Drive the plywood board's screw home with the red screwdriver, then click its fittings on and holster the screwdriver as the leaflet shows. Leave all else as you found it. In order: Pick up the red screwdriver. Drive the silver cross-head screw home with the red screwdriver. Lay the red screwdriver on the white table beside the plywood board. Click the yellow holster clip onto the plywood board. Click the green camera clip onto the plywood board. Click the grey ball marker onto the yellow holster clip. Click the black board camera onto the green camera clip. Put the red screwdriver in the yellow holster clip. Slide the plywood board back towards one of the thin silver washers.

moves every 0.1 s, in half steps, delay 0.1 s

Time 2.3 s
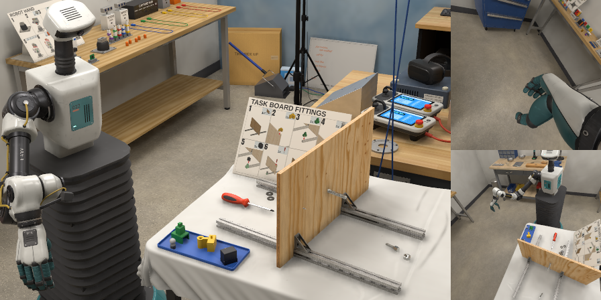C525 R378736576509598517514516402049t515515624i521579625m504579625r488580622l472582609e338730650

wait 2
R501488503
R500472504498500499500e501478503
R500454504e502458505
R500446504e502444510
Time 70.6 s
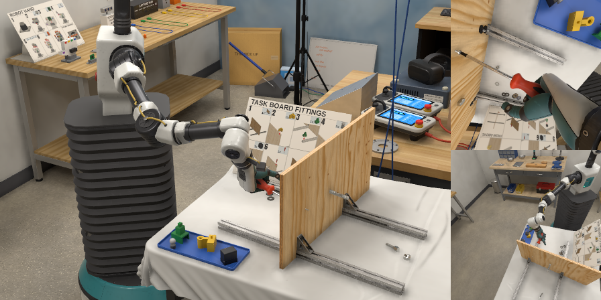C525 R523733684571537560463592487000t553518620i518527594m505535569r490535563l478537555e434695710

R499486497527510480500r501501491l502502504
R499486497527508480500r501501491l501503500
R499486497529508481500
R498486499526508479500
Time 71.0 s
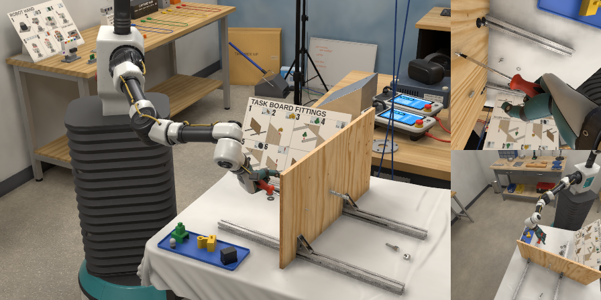C525 R524730684578517560475597505000t553518620i518527593m505534569r490534561l479538560e430693708

R498488499518506480500
R498488499510504483500
hold
R496494503
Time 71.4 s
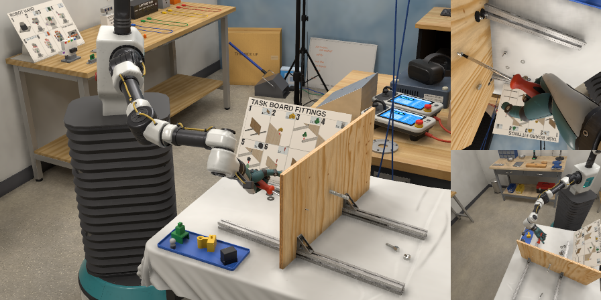C525 R525728684582501558487598517000t553518620i518527593m505534568r490533561l478538559e427691707

Rr500504499l500499494
Rr500505500l499500493
Rr500506501l499500493
Rl499501493
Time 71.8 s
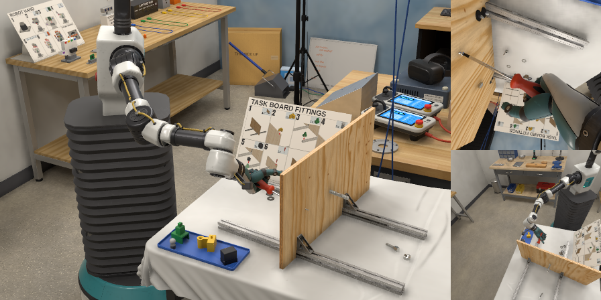C525 R525727684582499558489598518000t553518620i518527593m506534568r490534562l478537557e427691706

Rr500504498l501502495
Rr501503495l503502498
hold
Rr500502493l503500507
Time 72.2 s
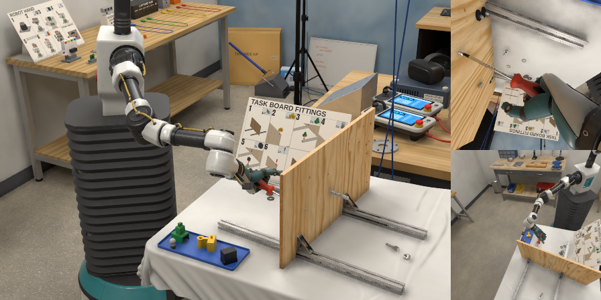C525 R525727684582499558489598518000t553518620i518528594m506535569r490536564l477538550e427691707

Rr499501492
Rr499501491l503500507
Rr499501491l502501507
Rr500501491l502502506
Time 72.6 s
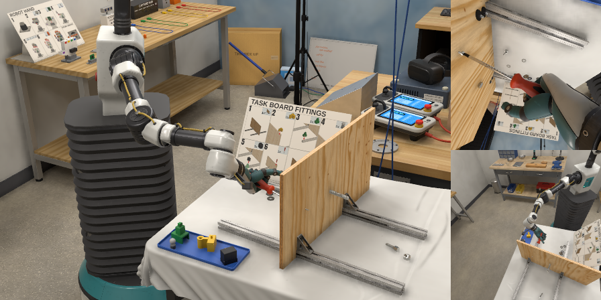C525 R525727684582499558489598518000t553518620i518528594m506535569r490534562l478536555e427691707

Rr501502493l501503501
hold
hold
hold
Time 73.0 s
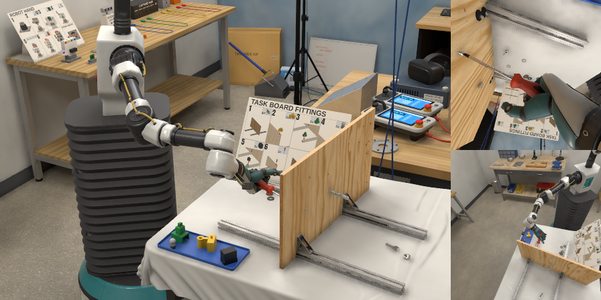C525 R525727684582499558489598518000t553518620i518527594m506534568r490533560l479538559e427691707

hold
hold
hold
hold
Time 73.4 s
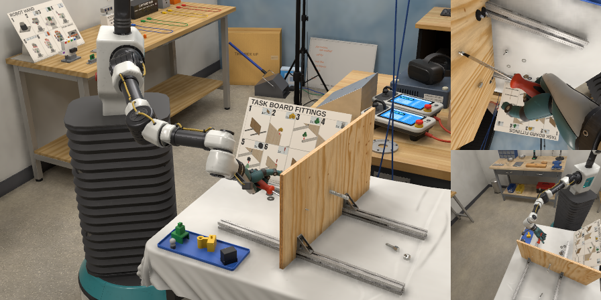C525 R525727684582499558489598518000t553518620i518527594m506534568r491533560l479538559e427691707

hold
hold
hold
hold
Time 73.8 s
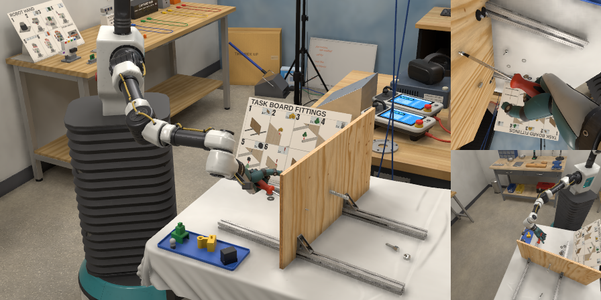C525 R525727684582499558489598518000t553518620i518527594m506534568r491533560l479538559e427691707

hold
R496502500485496508500
R494508499469490519500
R492516498451484534500
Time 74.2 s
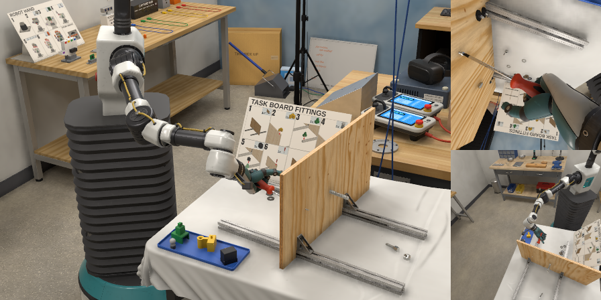C525 R525728684581501558488598516000t553518620i518527594m506534568r491533560l479538559e427691707

R491522500441482545500
R491526500434482551500r499505501l500500493
R488524497432482550500r499506503l499500493
R487522494435482549500r499507503l499500493
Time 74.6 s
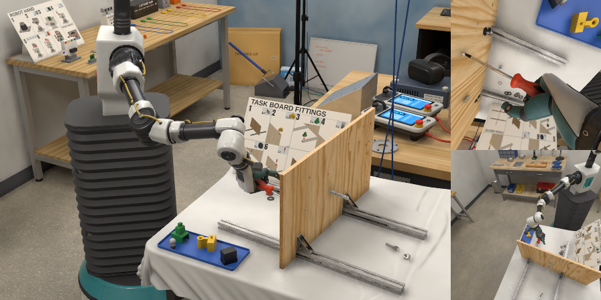C525 R523733683572535560467593485000t553518620i518527594m506534568r491533560l479538559e431694709

R486518491437482550500r500506502l499501493
R485518490437482550500r501505499l501502495
R484514488437482550500r501503495l503502497
R483512485439482549500r500501491l503500506
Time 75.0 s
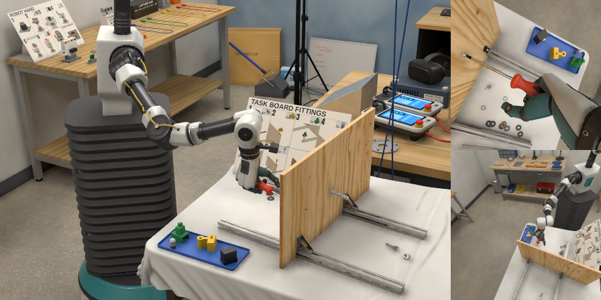C525 R519739680545580540445560442000t553518620i518528594m505535570r490537566l477538550e443704719

R484508483439484549500l504500507
R483506481436482551500r499501491l504500507
R481502480432482554500r500501491l504501508
R481496475429480557500r500501491l503502507
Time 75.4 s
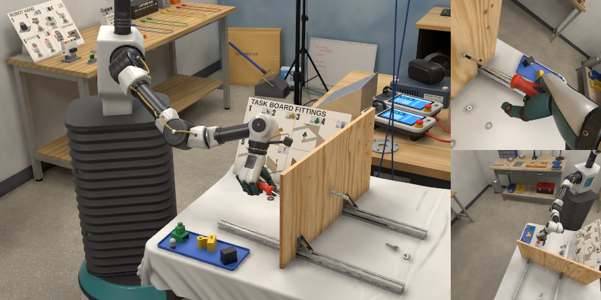C525 R514743676515599506440514421000t553518620i518528594m505535569r490536563l479536554e454712732

R479492474425480560500r501501491l501503503
R480486473422478562500
R482480474419478563500
R485474475419478563500
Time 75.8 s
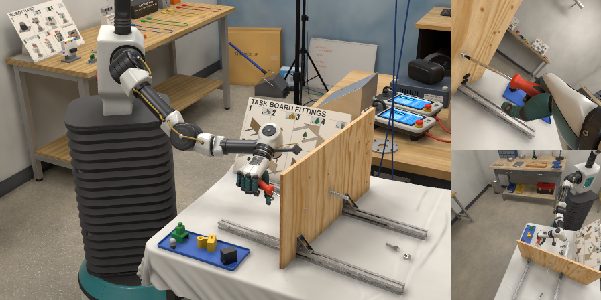C525 R509742669481590460457456421000t553518620i518527594m506533567r491534561l479538560e457719742

R488470479419478563500
R493472483429480557500r499505499l499500493
R494478488443484546500r499505501l498500493
R497484492465488532500r499506501
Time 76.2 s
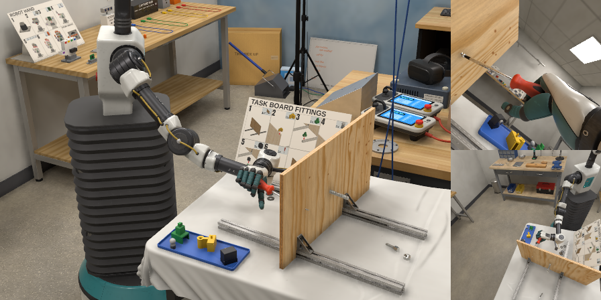C525 R506735663462546420493412452000t553518620i518527594m506534568r490534561l479538559e453724744

R497494496486494520500
R500498500503498512500m500502496r501503496l500500498
R500504500509502509500i500499499r502501492
R499506502516504503500
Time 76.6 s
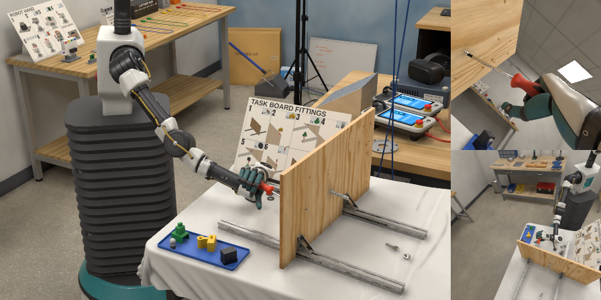C525 R506733662461528412509407466000t553518620i518528594m506535569r490537565l476537554e450726743

R501510503520508494500r499502494
R502512505527510486500r498502493
R504512506527512484500
R504512506529512485500r499501492
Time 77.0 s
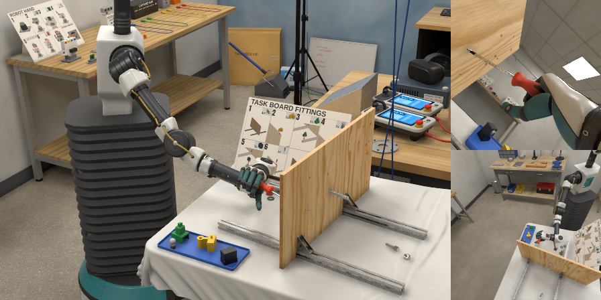C525 R506735662460539417504410456000t553518620i518528594m506535568r490535563l476537553e451726743

R503512508529512485500
R503512508530512483500r500502492
R503510508530512483500
R505510509529512485500
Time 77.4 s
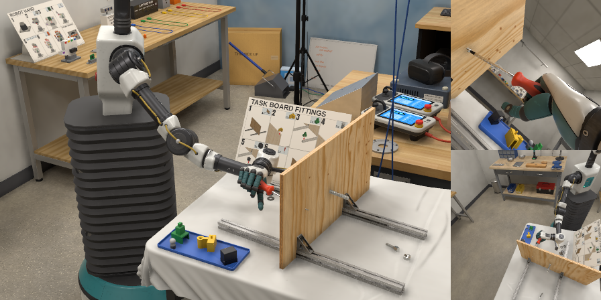C525 R506738664462557427491419442000t553518620i518528594m506534568r490534561l476537553e453724744

R505508509529512485500
R505508509529512485500
R505508509530512483500
R506508510530512483500
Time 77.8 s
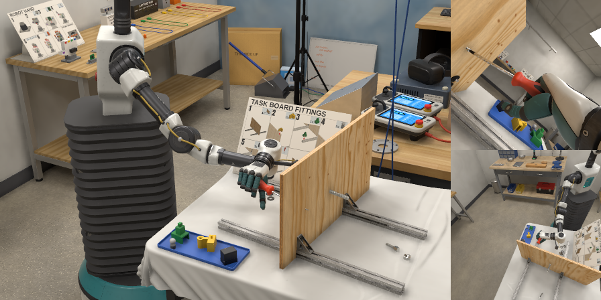C525 R507740666466572440477431431000t553518620i518528594m506534568r490534561l476537553e455722744

R506508510530512483500
R506506510531512486500
R506504510531512486500
R506504510531510486500r500504498
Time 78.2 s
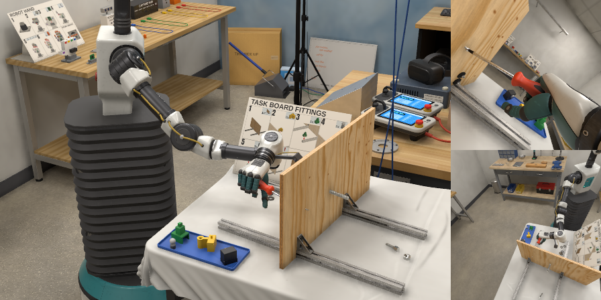C525 R508742668473585455465447423000t553518620i518528594m506534568r490534561l476537553e457720743

R506504510530510483500r501505499
R508504511530510483500r501505499
R508502511530512483500r502504497
R508502511530512483500r502503495
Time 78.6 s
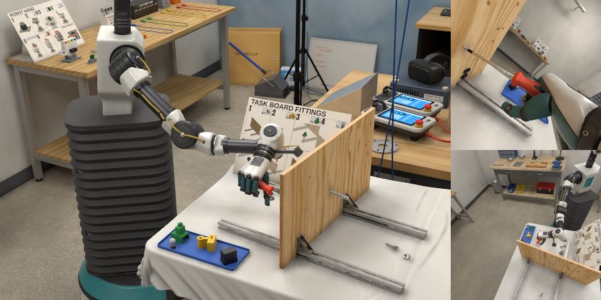C525 R510743671482594471455466418000t553518620i518527594m506535568r490536564l476537553e458717741

R509500509530512483500r502502492
R509498509530510483500
R509498509530510483500
R509498509531510481500
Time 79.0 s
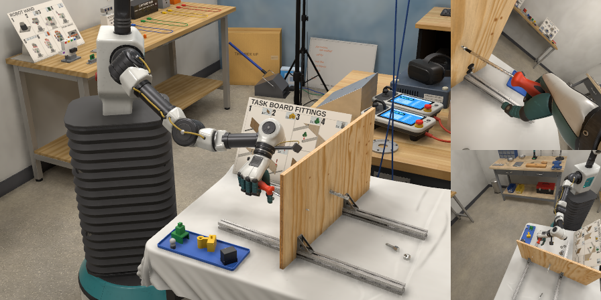C525 R511744673492599488446485417000t553518620i518527594m506535568r492535563l476537553e459714739

R508496511531510481500r498503495
R509494509531510481500r497502495
R509494509531510481500r497502494
R508494511529510481500r498502493
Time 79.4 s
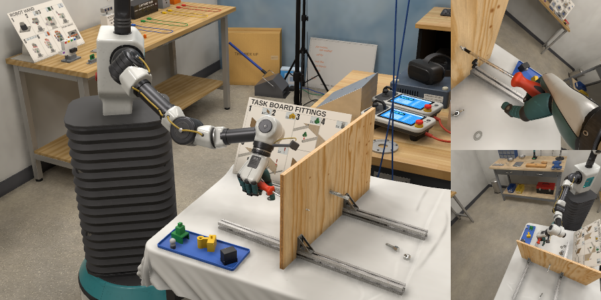C525 R513744676505600505441507420000t553518620i518527593m506535568r490535563l476537553e458711735

R508494511528508482500r500502492
R506494510530508483500r502502492
R507492508531508481500
R507492508529510481500
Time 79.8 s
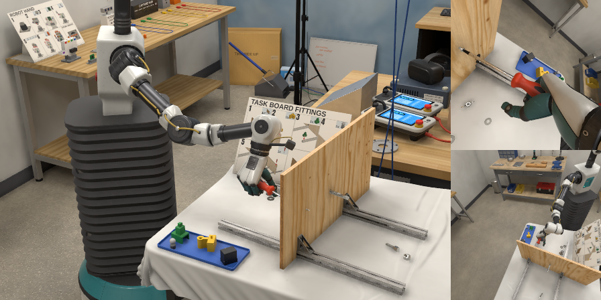C525 R515743678518596520438527426000t553518620i518527593m505535568r489534562l476537553e456708731

R507492508529510481500
R507490508529510481500i500500499r501504497
R508490506529508481500i500499498r501504498
R506490505529508481500
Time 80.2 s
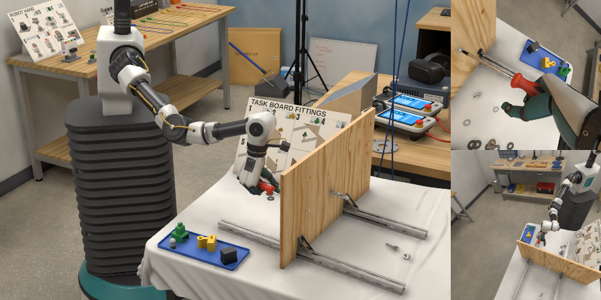C525 R518742680532589534439546436000t553518620i518527593m505534568r490534562l476537553e453705726

R506490505531508481500r501503496
R506488505531510481500i500500499r502502494
R506488505529510481500r502502492
R505488504529510481500
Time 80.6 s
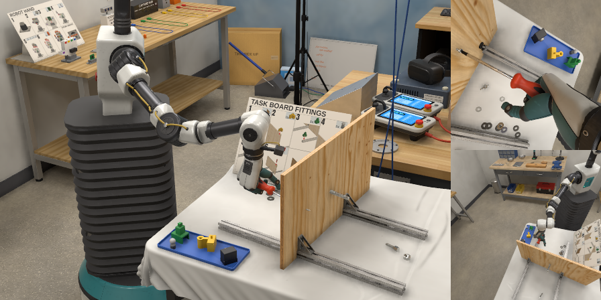C525 R520740682544577546442564449000t553518620i518526591m505535569r490536564l476537553e449702721

R503488504529508481500i500500499r499502495
R504486502529508481500r499502495
R504486502529510481500i500500499r499502494
R504486502529510481500
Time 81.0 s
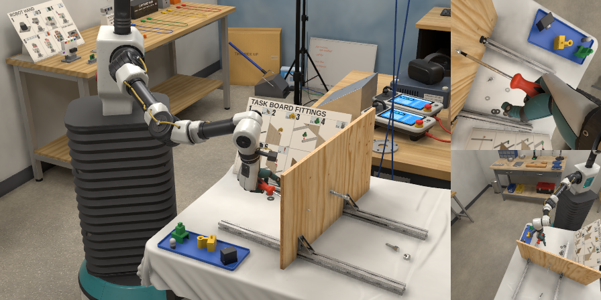C525 R521738683556563554449578463000t553518620i518526590m505534568r490535563l476537553e443700717

R504488502529510481500r501502493
R502488501529508481500r502502492
R502488501529510481500
R502486501527510480500
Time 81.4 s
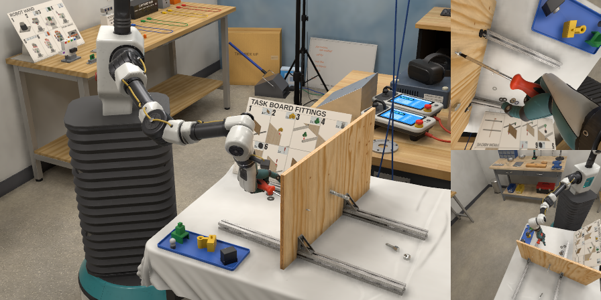C525 R523735683567545560458588480000t553518620i518526590m505534569r490534562l476537552e439697713

R501486498527510480500
R501486498529508481500
R501486498529508481500
R500488500529510481500r500504497
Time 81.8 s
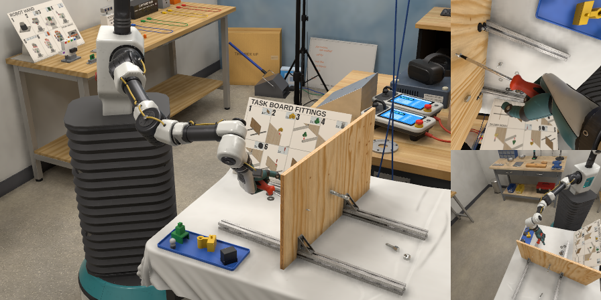C525 R524732683574529561467594495000t553518620i518526590m505534568r490534562l476537552e434694710

R499488497529510481500r500504498
R499488497523508480500r501504498
R500486500515506478500
R497488501508504484500r502503494
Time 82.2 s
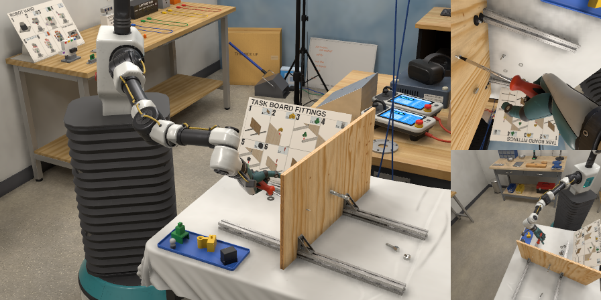C525 R525729683580506559482597515000t553518620i518526590m505534569r490535563l476537553e432693709

Rr502502493
hold
hold
hold
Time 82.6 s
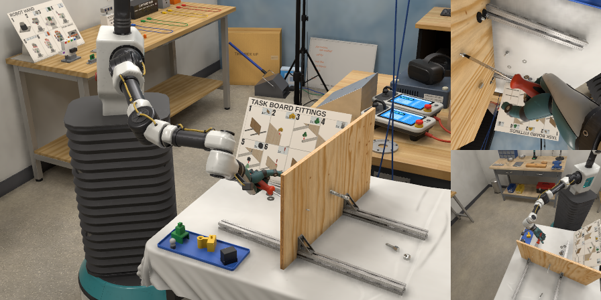C525 R525727682582499558489598518000t553518620i518527590m505534569r491535562l476537553e429692707

Rr499503496
hold
Rr498503496
hold
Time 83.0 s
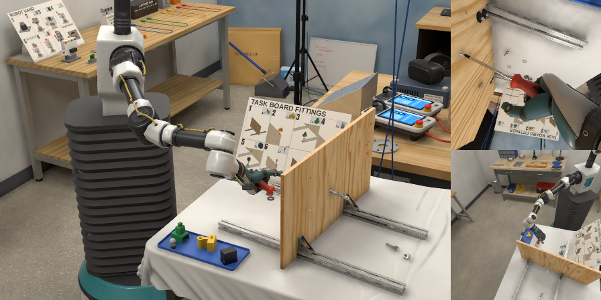C525 R525727682582499558489598518000t553518620i518527590m505534569r490534562l476537553e429692707

Rr500503495
Rr501503494
hold
hold
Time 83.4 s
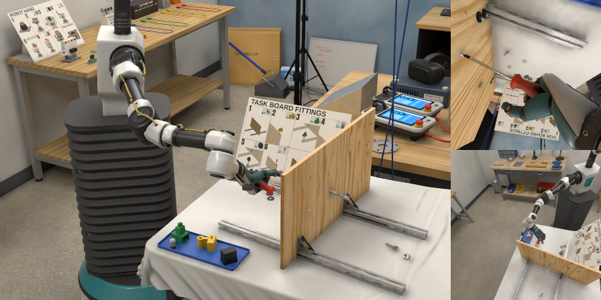C525 R525727682582499558489598518000t553518620i518527590m505534569r490535562l476537553e429692707

hold
hold
hold
hold
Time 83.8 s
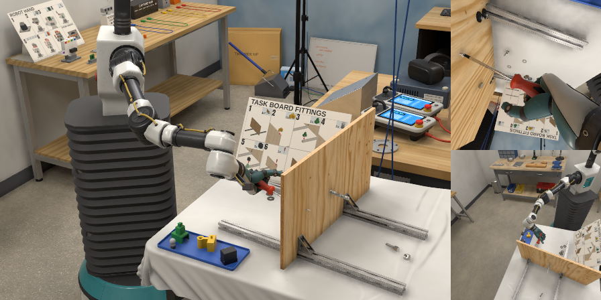C525 R525727682582499558489598518000t553518620i518527590m505534569r490534562l476537553e429692707

hold
hold
hold
hold
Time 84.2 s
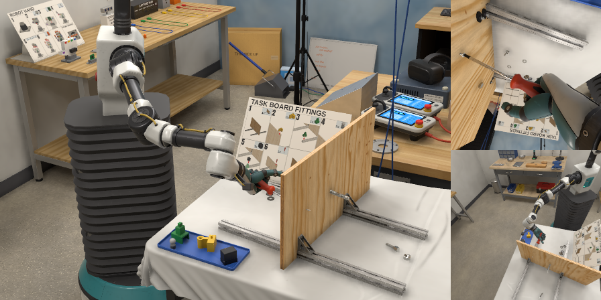C525 R525727682582499558489598518000t553518620i518527590m505534569r490534562l476537553e429692707

hold
hold
hold
hold
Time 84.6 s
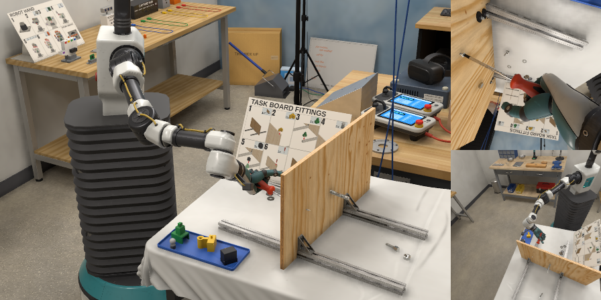C525 R525727682582499558489598518000t553518620i518527590m505534569r490534562l476537553e429692707

hold
hold
hold
R496502503485496508500
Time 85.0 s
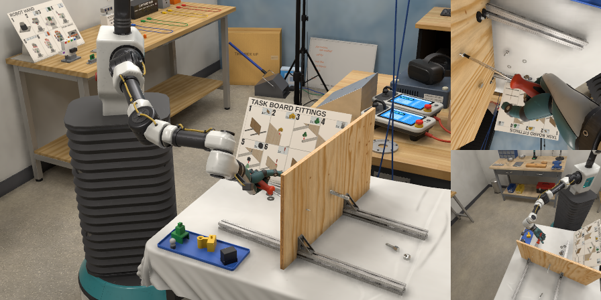C525 R525727682582499558489598518000t553518620i518527590m505534569r490534562l476537553e429692707

R496508503466490519500
R494518504449484533500
R492524503439482544500
R489526499434482551500r500504497
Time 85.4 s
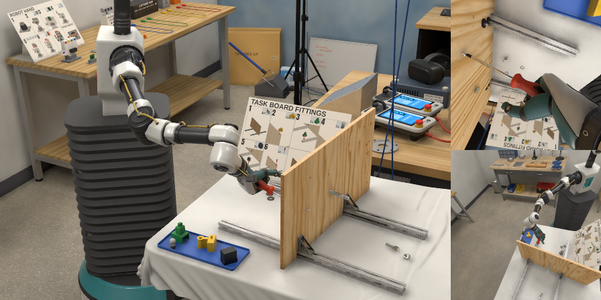C525 R524730683578518561478598500000t553518620i518527590m505534568r490534561l476537553e429692708

R488522497433482552500
R487522494434482551500r501504498
R486520491437482550500
R484518488437482550500r502504497
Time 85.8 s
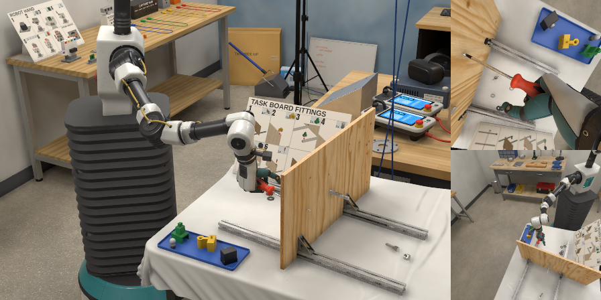C525 R522736682561558554455581463000t553518620i518527590m505534568r490534562l476537553e438700714

R483514485437482550500
R483512485436482551500
R482508482436482551500
R481504480432482554500
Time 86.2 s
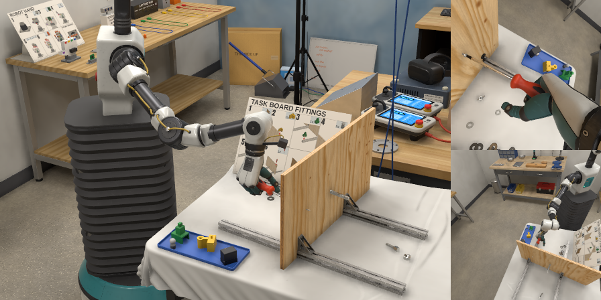C525 R517742677529593523441536428000t553518620i518527590m505534569r491535563l476537553e451708727

R478500476429482557500
R479496474425480560500
R480490473423478561500
R482484474420478562500
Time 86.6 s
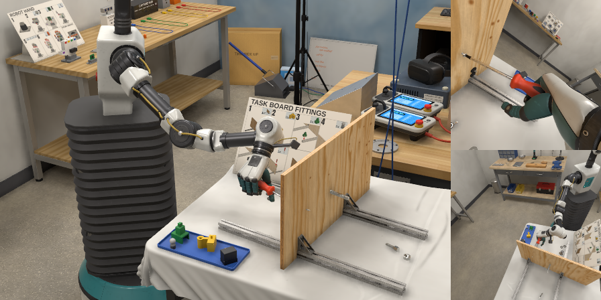C525 R512743671494598481447481417000t553518620i518527590m505534568r491535562l476537553e457715739

R482478472419478563500
R485472475419478563500
R489468477420478562500
R494472484430480553500r498503496
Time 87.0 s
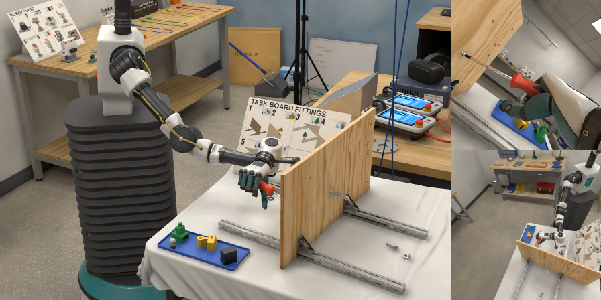C525 R508738664467568434477427436000t553518620i518527590m505534568r491534562l476537553e455722744

R498478490448484540500
R500486496472490527500r497502494
R498494499492496516500r499502493
R499500502506500512500
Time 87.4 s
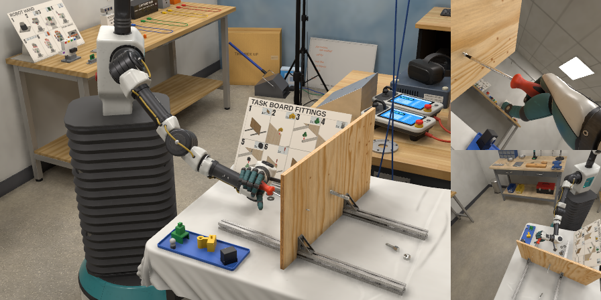C525 R507733661462529412506406466000t553518620i518527590m505534569r489534562l476537553e452725743

R499504502510502507500r502502493
R499508502516506499500
R500512504522508491500
R502512505527510486500r500504498
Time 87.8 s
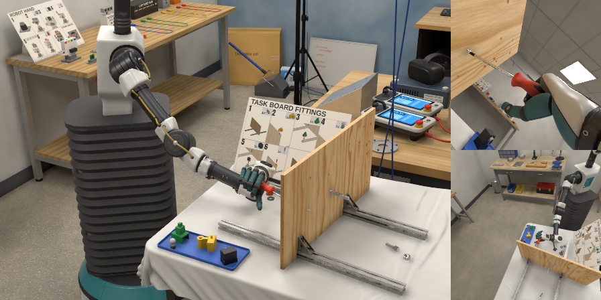C525 R507734661461530413510408463000t553518620i518527591m506535568r490534561l476537553e451725743

R501512507529512485500r499505499
R501510507529512485500r499505500
R503510508530512483500
R503510508530512483500r500503496
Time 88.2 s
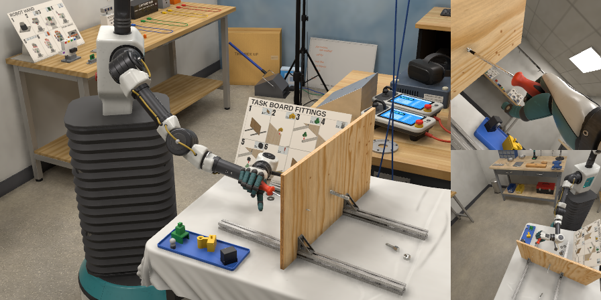C525 R506736662461549422497415448000t553518620i518528591m506535569r490535563l476537553e453724744

R505510509530512483500r501502494
R505508509529510485500
R505510509529510485500
R506508510529512485500
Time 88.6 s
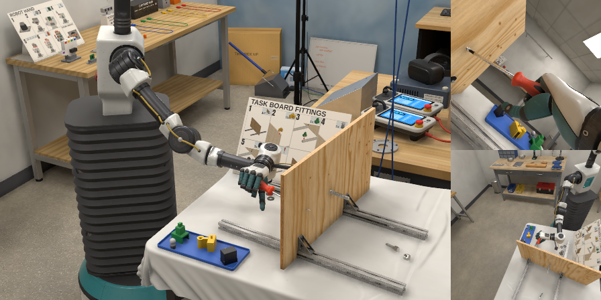C525 R507739664464566435483426435000t553518620i518528591m506535569r491535563l476537553e455722744

R506508510530512483500
R506506510530512483500
R506504510527510484500r499504497
R508504511527510484500
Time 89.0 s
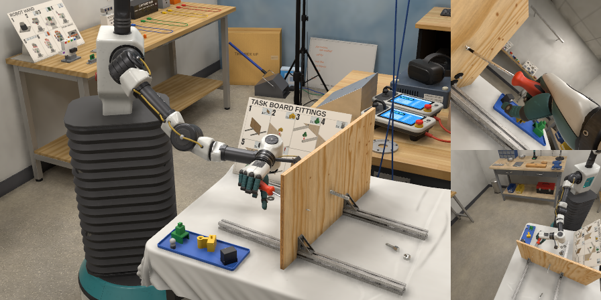C525 R508741666470581449470441425000t553518620i518527591m506534567r491534562l476537553e457720744

R508504511527510484500
R508502511527512484500
R508502511527510486500
R508502511528510487500r500503496
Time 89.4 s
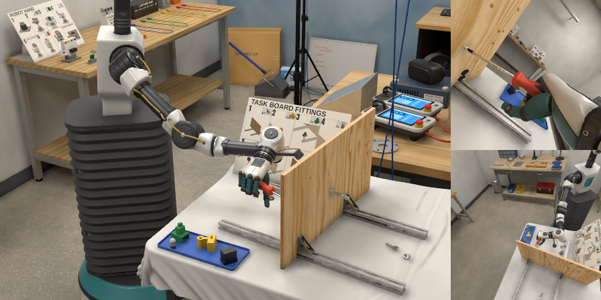C525 R509743669477590463460457419000t553518620i518527591m506534567r490534562l476537553e459717742

R508500511529510485500
R508498511527510484500
R508500511527510484500
R508500511527510484500
